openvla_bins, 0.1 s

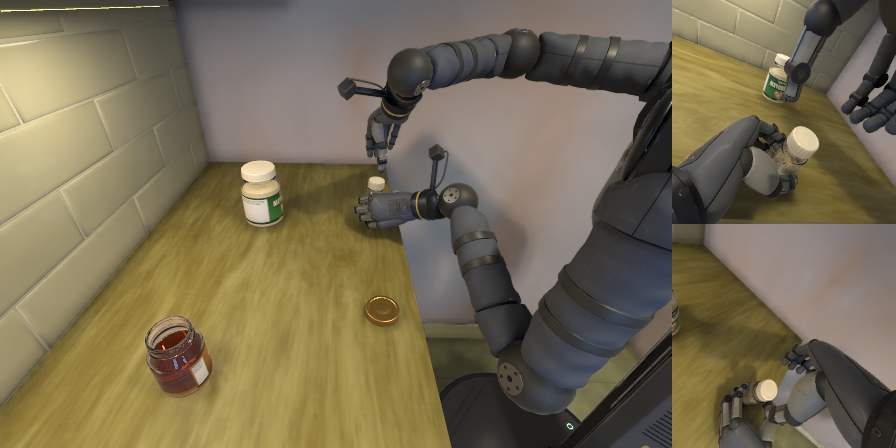R 91 -147 723, -1 82 57, -13 -57 81, 66, tips 15 6 124, 21 87 126, 4 87 125, -13 87 122, -27 87 110. L 91 -52 788, -22 -5 97, 97 -14 21, 38, tips 12 -18 125, 22 -70 125, 4 -72 125, -13 -69 122, -28 -67 109. Camera 450, 1 -82 -57

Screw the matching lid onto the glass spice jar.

129 128 127 128 124 125 174 128 128 128 128 128 128 128 128 128 128 128 128 128 128 128 128 125 126 128 128 128 61 129 126 128 128 130 128 128 128 128 128 128 128 128 128 128
